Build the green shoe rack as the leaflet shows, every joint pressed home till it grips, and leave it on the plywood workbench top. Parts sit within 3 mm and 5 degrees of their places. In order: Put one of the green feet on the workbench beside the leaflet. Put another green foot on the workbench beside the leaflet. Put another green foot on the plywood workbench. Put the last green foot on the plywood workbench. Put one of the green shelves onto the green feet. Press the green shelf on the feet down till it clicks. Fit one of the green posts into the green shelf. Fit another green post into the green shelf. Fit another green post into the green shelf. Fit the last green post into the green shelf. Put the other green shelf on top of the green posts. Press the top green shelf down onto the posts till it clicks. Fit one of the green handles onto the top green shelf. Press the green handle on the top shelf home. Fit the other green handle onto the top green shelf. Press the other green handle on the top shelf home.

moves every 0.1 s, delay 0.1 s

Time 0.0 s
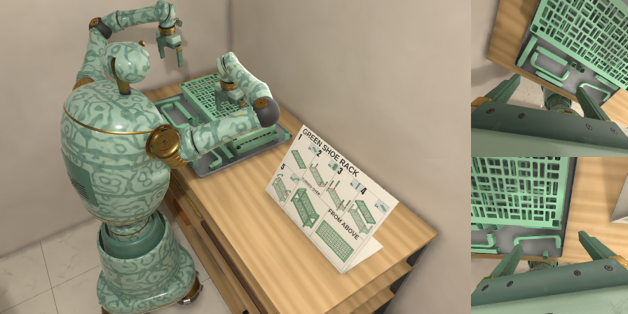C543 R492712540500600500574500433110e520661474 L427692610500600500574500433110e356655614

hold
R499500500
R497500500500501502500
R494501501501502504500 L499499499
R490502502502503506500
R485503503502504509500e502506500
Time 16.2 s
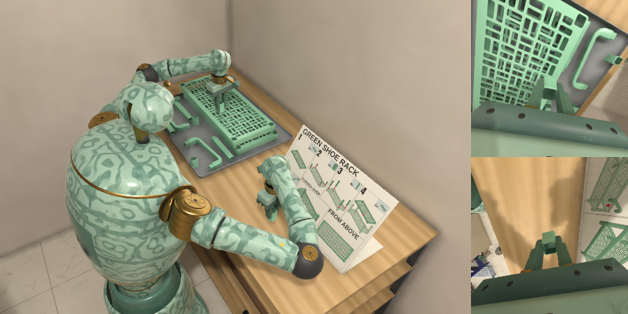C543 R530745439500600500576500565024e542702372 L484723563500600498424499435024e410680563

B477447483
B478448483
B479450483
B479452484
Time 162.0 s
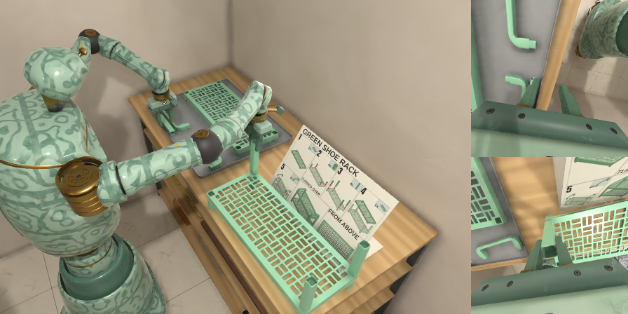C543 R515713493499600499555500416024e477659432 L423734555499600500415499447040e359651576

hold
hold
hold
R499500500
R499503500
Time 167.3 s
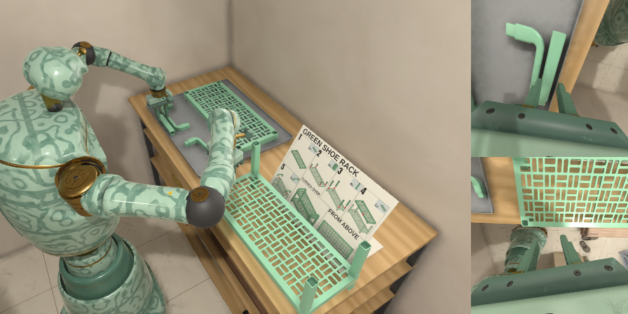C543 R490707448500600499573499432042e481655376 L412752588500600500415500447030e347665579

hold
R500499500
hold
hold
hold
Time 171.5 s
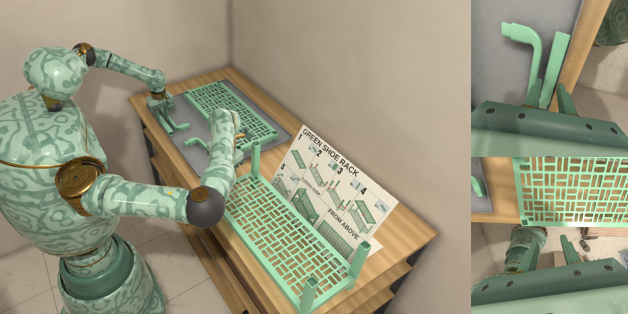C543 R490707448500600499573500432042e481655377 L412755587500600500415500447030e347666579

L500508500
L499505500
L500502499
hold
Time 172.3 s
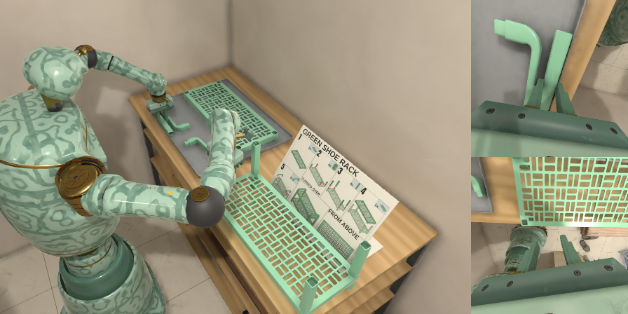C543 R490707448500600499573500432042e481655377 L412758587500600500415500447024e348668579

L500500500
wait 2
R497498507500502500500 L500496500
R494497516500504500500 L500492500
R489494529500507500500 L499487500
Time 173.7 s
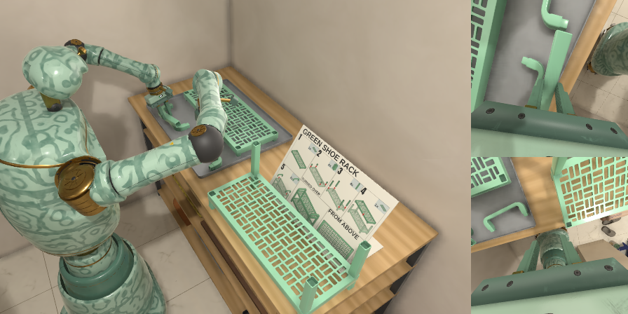C543 R475698491499600499544499410042e479643416 L422741573527596493428515433023e340663579

R483491546501511499500 L535490452491483473500
R488493534501508500500 L535490453490483472500
R492495522502505500500 L534490452490484472500
R497497510502503500500 L534489451490484473500
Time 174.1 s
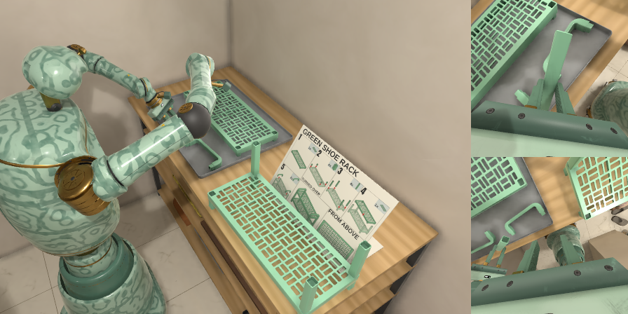C543 R469695508499600499531499405042e471640435 L437737553563578493456528415023e337668579

R499499503 L533488452490483473500
L533487454490483472500
L533487455491483471500
L532487455491482471500
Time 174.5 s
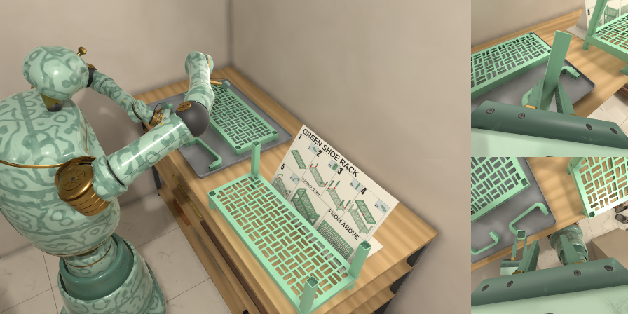C543 R469695510500600501530501405042e470640437 L452732533588548502489525404023e345687576

L530487455490482472500
L527488457490483473500e531566447
L523489461492485476500e529554445
L517492471494489482500e522537454
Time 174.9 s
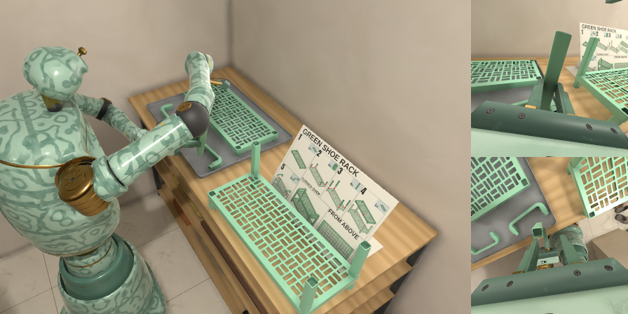C543 R469695510500600501530501405042e470640437 L464727515597513521520508402023e358716558

L510495481496492488500e514521468
L504498490e507509483
hold
hold
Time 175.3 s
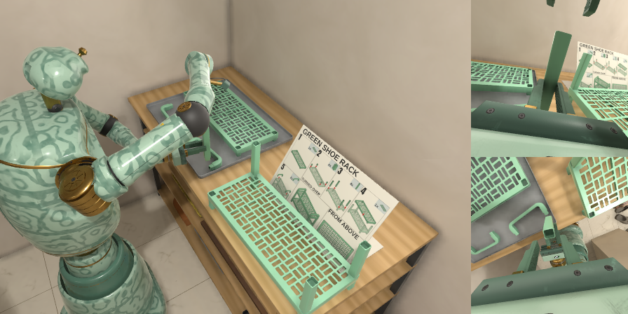C543 R469695510500600501530501405042e470640437 L468725508595500530530500405023e365727544

hold
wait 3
R501503500
R502506500 L500499499500500499500
R502511500
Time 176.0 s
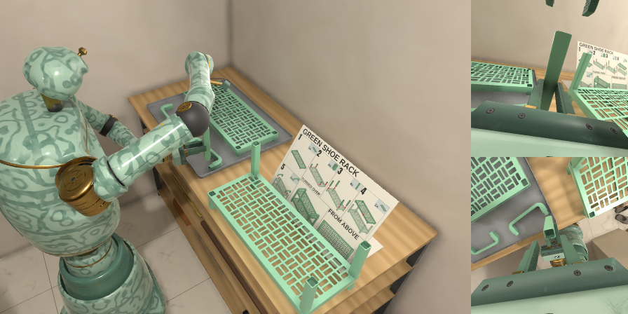C543 R469695510500600501530501405042e470640437 L468725508595501530530500405023e365727544

R503514499500499501500
R502515499
R501516500501500500500
R500516500
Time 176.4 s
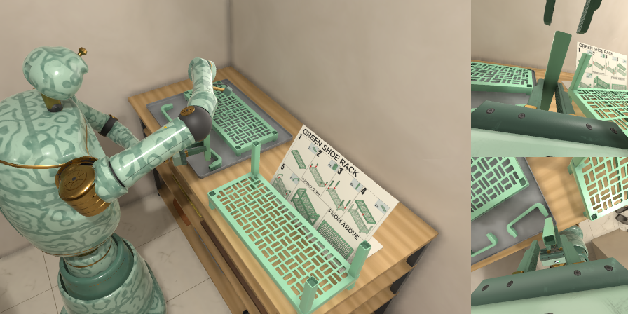C543 R470701510498600500531501405042e471644437 L468725508595500530530500405023e365727543

R499516500
R499513500
R499510500
hold
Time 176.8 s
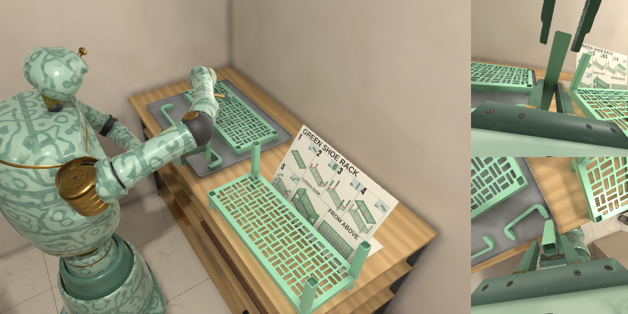C543 R470708510499600501530501405042e472648437 L468725508595500530530500405023e365727543

hold
hold
R500499500500500500460
R500500500500500500460
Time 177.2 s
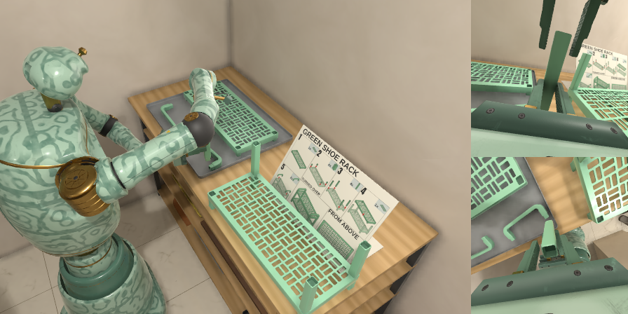C543 R470709510499600501530502405042e472649437 L468725508595500530530500405023e365727543

R499500500500500500470
hold
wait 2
L500499500500500500516
hold
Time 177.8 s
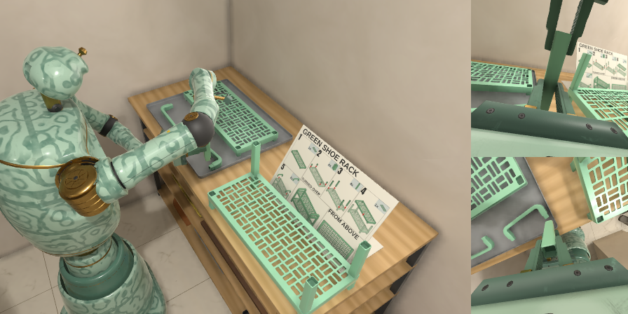C543 R470709510499600501530501405024e472649437 L468725508595500530530500405023e365727543

hold
hold
R500499499 L497500499
L493500498
R500498499 L486500496
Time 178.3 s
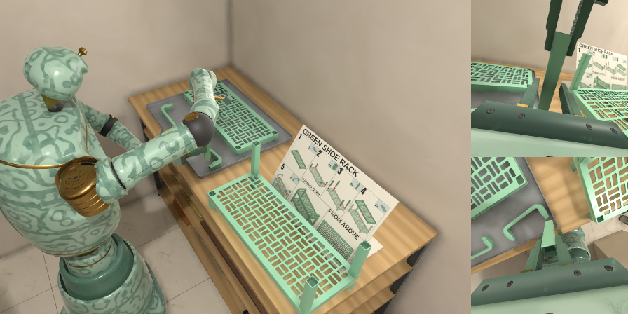C543 R470709510499600501530502405024e472649437 L468725508595500530530500405039e364727543

R500497498 L479500493
R500496492500499500500 L475500495499500503500
R502496481500497500500 L473501501498499506500e482501505
R504496467500494500500 L475503511494498512500e482498508
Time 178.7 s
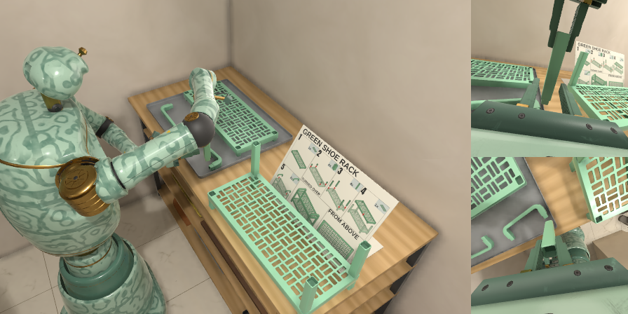C543 R470708509499600501531502405024e473648436 L460725506595502530530500405039e358729543

R506496455499492500500 L477506523490496520500e482496511
R507496448499491500500 L478507531488495526500e485494512
R507496445499490500500 L478507535487495528500e490492513
R507496445499490500500 L478508537486496530500e496491512
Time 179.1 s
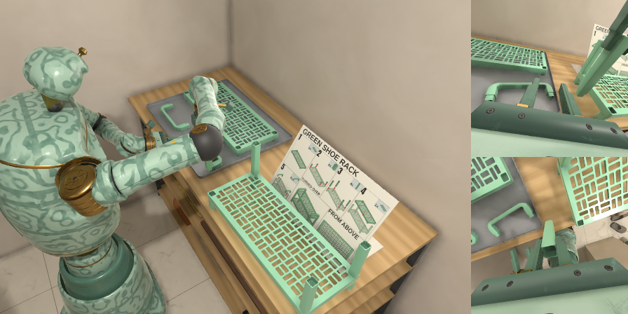C543 R473707491500600502541502409024e480646418 L450728515590531532535496406039e351727548

R506496448498491500500 L477508537486495531500e501490512
R505497458498493501500 L476506537486495531500e507487513
R503498470499495501500 L475505536486495530500e510482517
R502499483499497500500 L475505536486495530500e511475523
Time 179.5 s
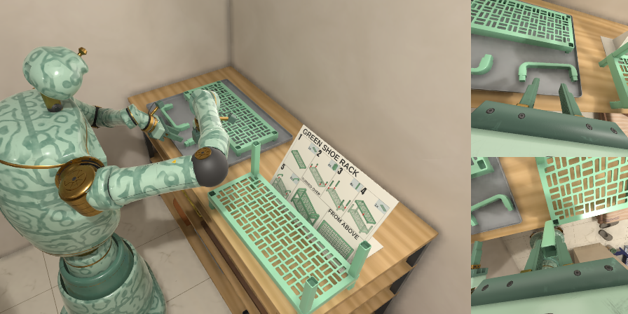C543 R476705470500600501553501415024e482647398 L440731530565571526543494410039e350722554

R501499493 L475503537486495531500
L475502536486495530500
L476500534487495528500
L479499528489495523500
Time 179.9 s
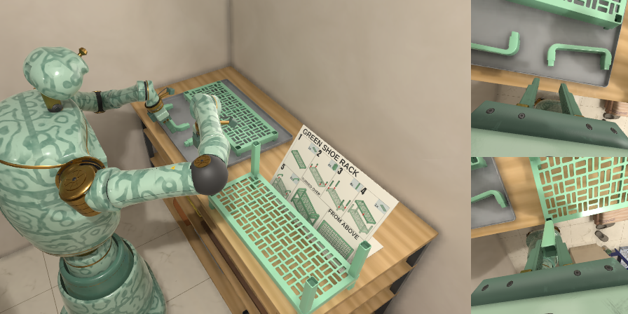C543 R476705466500600500555500416024e482647394 L429734545527596512550497413039e353709565

L485498519492496517500
L492499511495498510500
L497499504
hold
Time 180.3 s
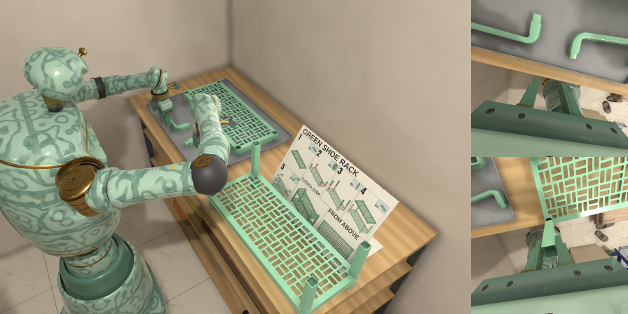C543 R476705466500600500555500416024e482647394 L423734554501600500554500416039e355698571

hold
hold
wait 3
R500501500
R500503500
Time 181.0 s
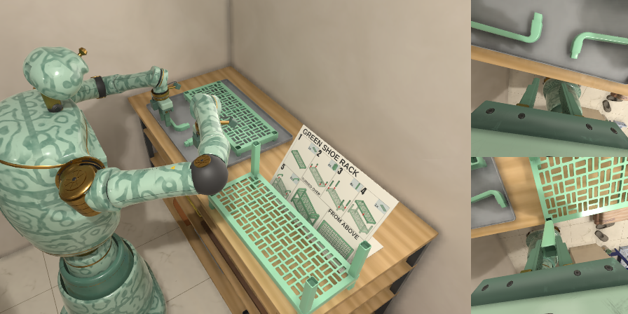C543 R476705466500600500555500416024e482647394 L423734554500600500554500416039e355698571

R501504501
R501504501
R501505501501500500500
R501505500
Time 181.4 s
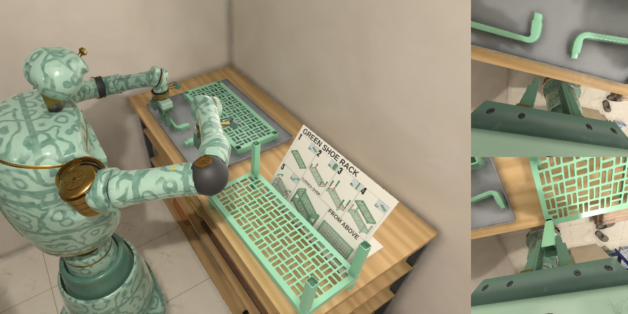C543 R477707466500600500555500416024e483648394 L423734554500600500554500416039e355698571

R500505500
R500505500
R499505500
R500505500
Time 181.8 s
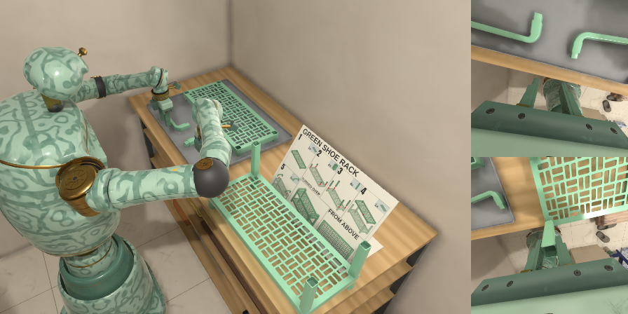C543 R477710467500600501555501416024e483650394 L423734554500600500554500416039e355698571

R500505500
R500505500
R500507500
R500500500
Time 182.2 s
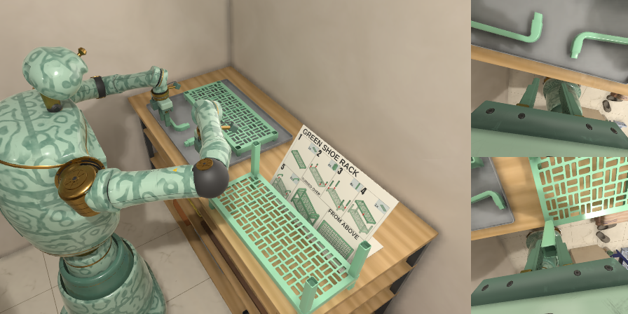C543 R477711467500600500555500416024e483650394 L423733554500600500554500416039e355698571

hold
hold
hold
hold
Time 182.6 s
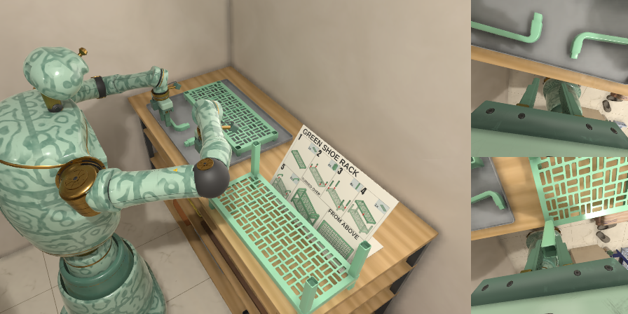C543 R477711467500600501555501416024e483650394 L423734554500600500554500416039e355698571

hold
hold
R500501499
R500502499
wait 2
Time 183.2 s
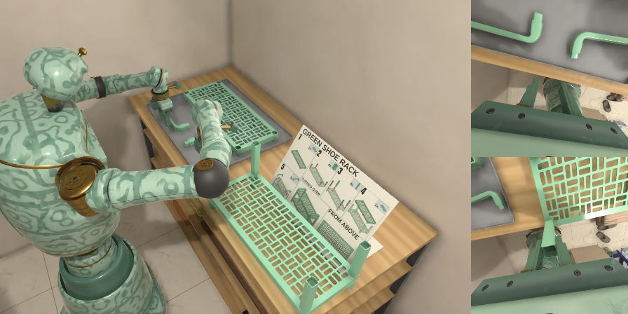C543 R477711467500600501555501416024e483650394 L423733554500600500554500416039e355698571

hold
R500503499
hold
R499503499
hold
R500502500
R500502501
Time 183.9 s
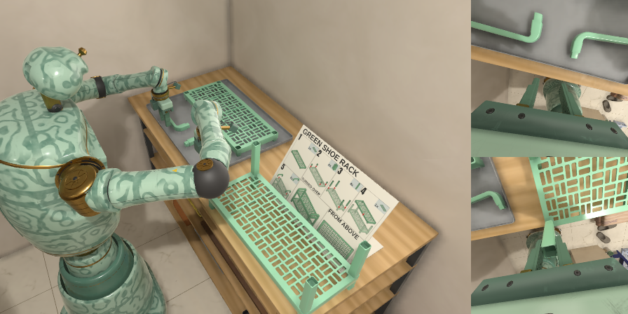C543 R477711467500600501555501416024e483650394 L423734554500600500554500416039e355698571

R501503501
R501503500
R501503499
R501502498
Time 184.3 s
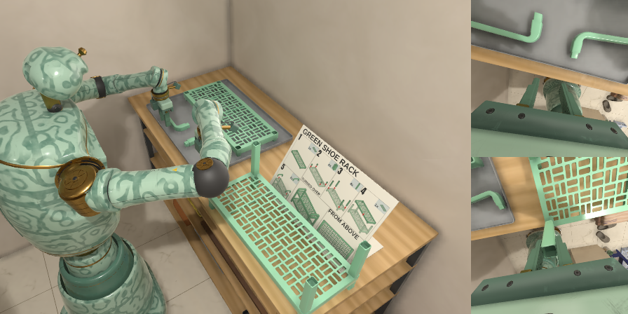C543 R477711467500600500555501416024e483650394 L423733554500600500554500416039e355698571

hold
R501503498
R500503498
R499503497
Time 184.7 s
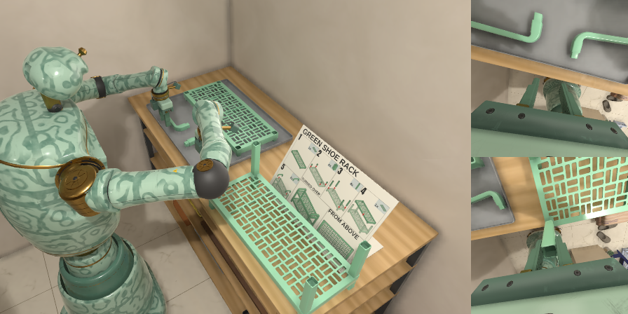C543 R477711466499600501555501416024e483651394 L423734554500600500554500416039e355698571

R499502498
R499503499
R498503499
R498503500
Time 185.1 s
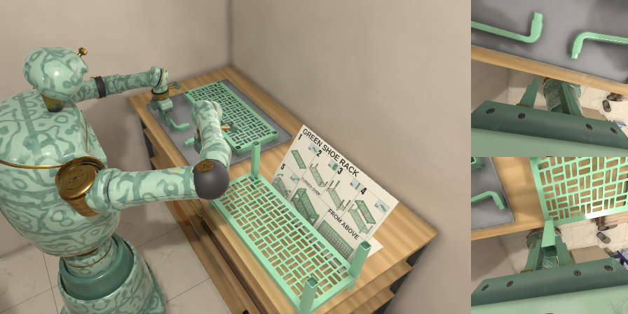C543 R477711466500600501555501416024e483651393 L423734554500600500554500416039e355698571

hold
R499502501
hold
R499503501
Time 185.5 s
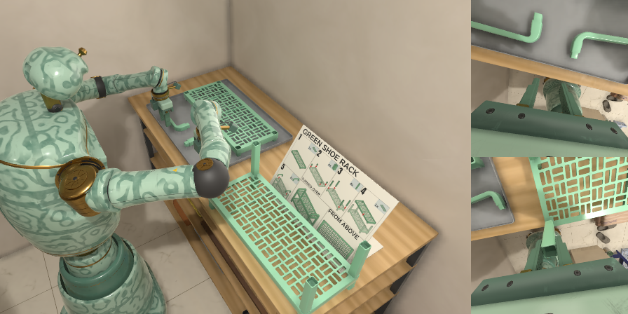C543 R477711467501600501555500416024e483650394 L423734554500600500554500416039e355698571

R499503502
R500503502
R501502501
R501502501
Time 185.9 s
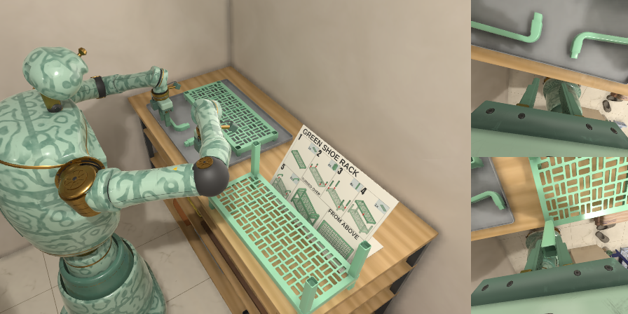C543 R477711467500600500555500416024e483650395 L423733554500600500554500416039e355698571

R501503501501500501500
R502503500
hold
R501502499
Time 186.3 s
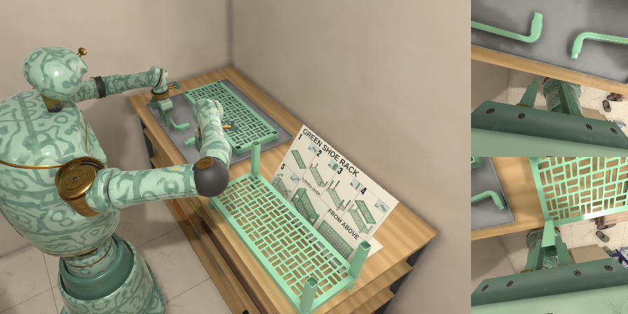C543 R477711467499600500555501416024e483650395 L423733554500600500554500416039e355698571

R502502499
R502502498
R501503497
hold
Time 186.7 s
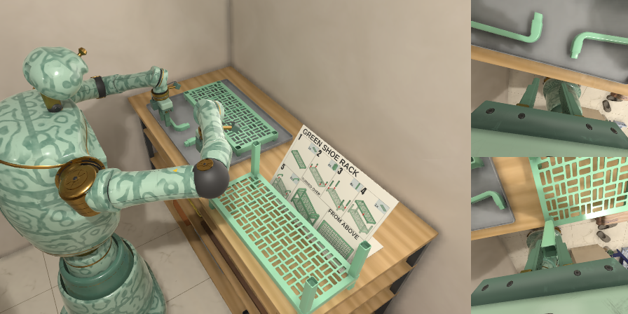C543 R478711467499600501555502416024e483651394 L423734554500600500554500416039e355698571

R500502497
hold
R500503497
R499503497
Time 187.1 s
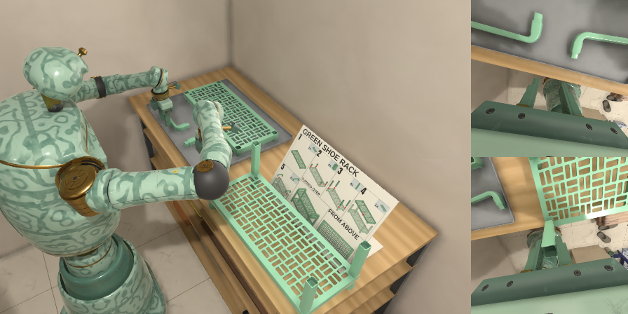C543 R477711466499600502555502416024e483651393 L423734554500600500554500416039e355698571

R498503498
R497503498
hold
R497503499
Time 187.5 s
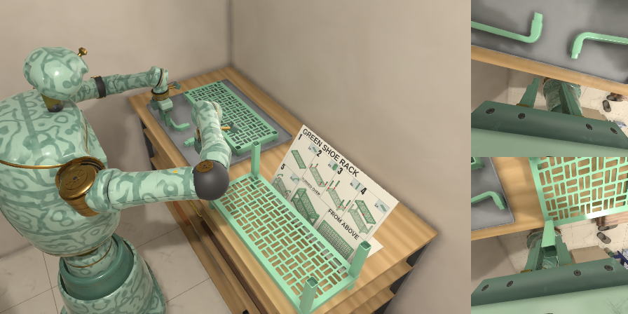C543 R477711466500600502555501416024e483651393 L423734554500600500554500416039e355698571

hold
R497503499
R497503500
hold
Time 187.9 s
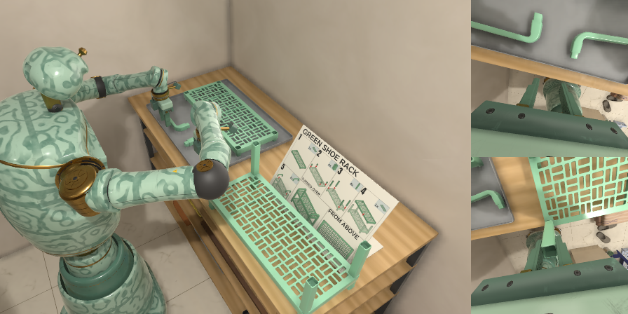C543 R476711466500600501555501416024e483650393 L423734554500600500554500416039e355698571

R500500500
R500501499
R500503499
R499504500
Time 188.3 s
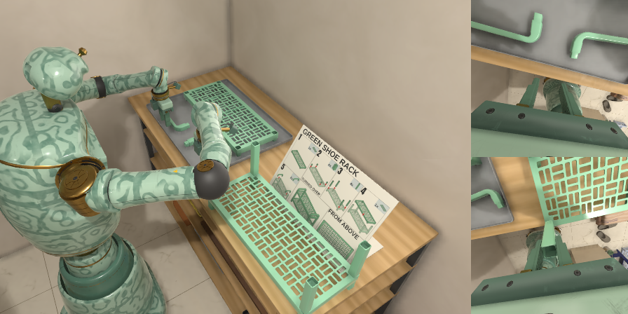C543 R476712466499600501555501416024e483651394 L423733554500600500554500416039e355698571

R499505500
R499506500
R499507500
R499507500
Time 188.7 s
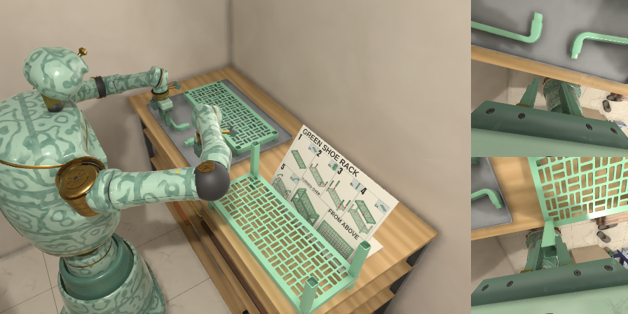C543 R476715466499600501555501416024e483652394 L423733554500600500554500416039e355698571

R499508499
R500509499
R500510499
R500511499499500501500
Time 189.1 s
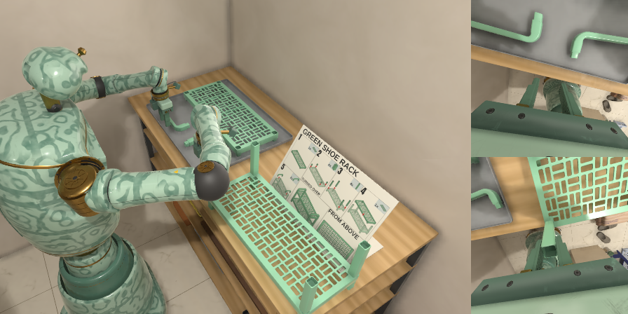C543 R476715466500600500555500416024e483652394 L423733554500600500554500416039e355698571

R500512499
R500513498498500501500
hold
hold
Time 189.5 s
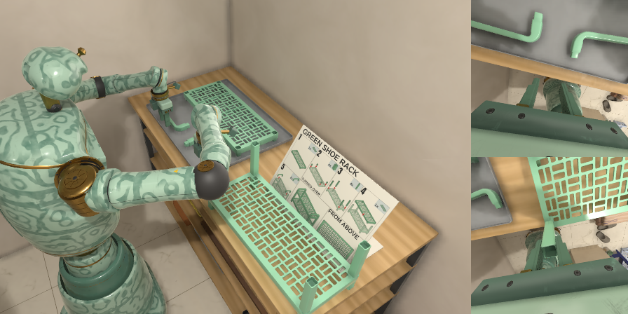C543 R476715466500600500555500417024e483652395 L422733554500600500554500416039e355698571

R501500500500500500500
L501500500
R501501500
hold
hold
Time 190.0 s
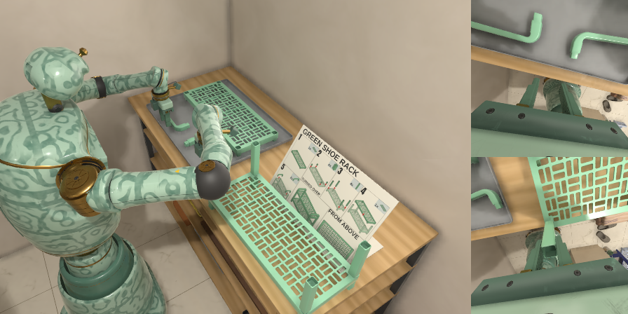C543 R477715466499600500555500416024e483652394 L423734554500600500554500416039e355698571

R500502500
R500504500
R500507499
R500510499
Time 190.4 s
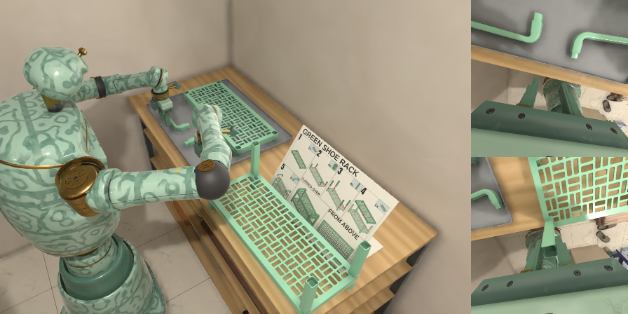C543 R476715466500600500555500416024e483652395 L423733554500600500554500416039e355698571

R500512499
R500513500
R500514499
hold
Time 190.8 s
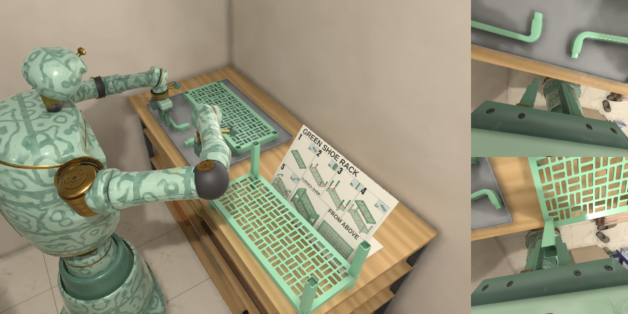C543 R476715466500600500555500416024e483652395 L422733554500600500554500416039e355698571

hold
hold
R501502500500499500500
R501503500500499499500
R500500500
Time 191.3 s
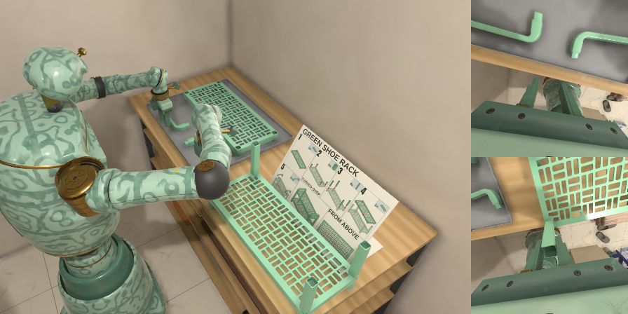C543 R477715466500600500555500417024e483652395 L423734554500600500554500416039e355698571

R500496499
R500494499
R501494500
R500496500
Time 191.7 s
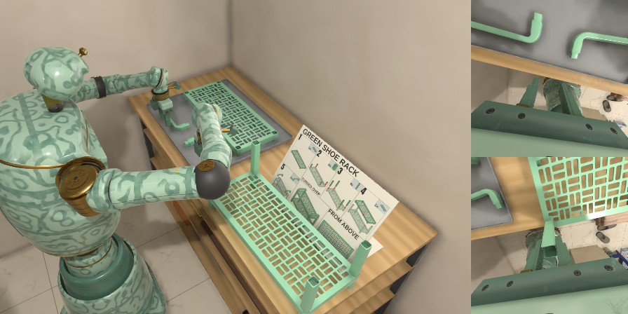C543 R476713466500600500556500417024e483652394 L423734554500600500554500416039e355698571

hold
hold
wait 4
R502500500
R503502500499501498500
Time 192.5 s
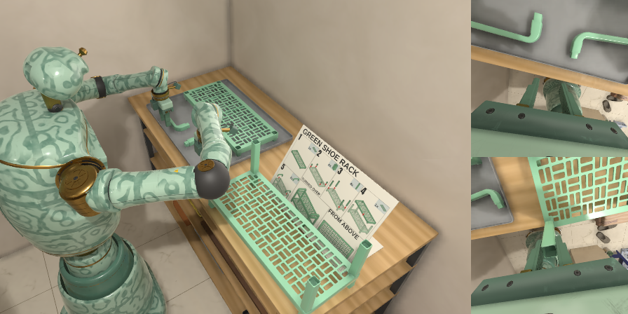C543 R477713466500600501556501417024e483651394 L423734554500600500554500416039e355698571

R503503500
R501504500500500499518
R500502499500500499500
R499500499
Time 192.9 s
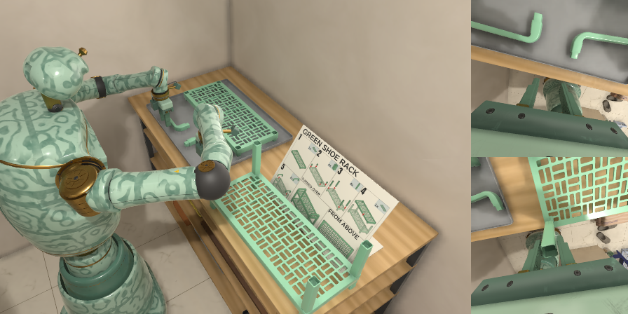C543 R478715467500600501555501417042e483652394 L423734554500600500554500416039e355698571

hold
R500499500 L500500500500501500500
R500495500 L503501504500504500500
R499489500 L506501509501510500500
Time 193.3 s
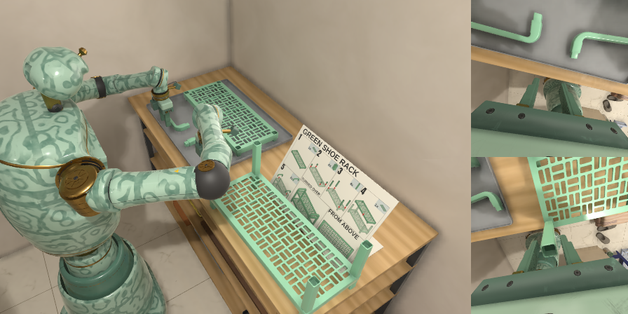C543 R478714467501600500555500416042e483652394 L423734554500600500553500415039e355698571

R499480500 L511502515501518500500
R500472500500499500500 L515503521501525500530e511504495
R505470501500495500500 L518505526502530500500e513505494
R511474502499489499500 L520505528503533499500e515504494
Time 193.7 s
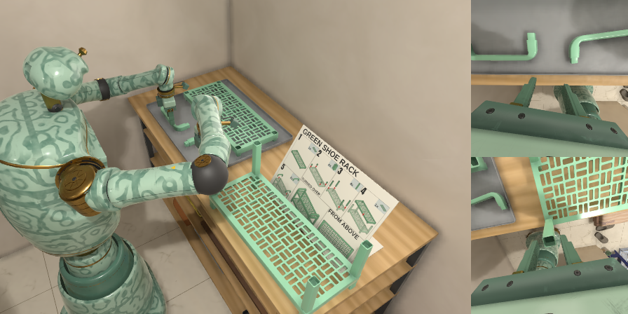C543 R478705467501600501556500417042e482647394 L428735562500600501526501403066e358700569

R520482504499482499500 L521505529503533499500
R527489506499475499528 L522504530503533499500
R532493506499471498500 L522504529502533499500
R534494506499469498500 L521504528503533499500
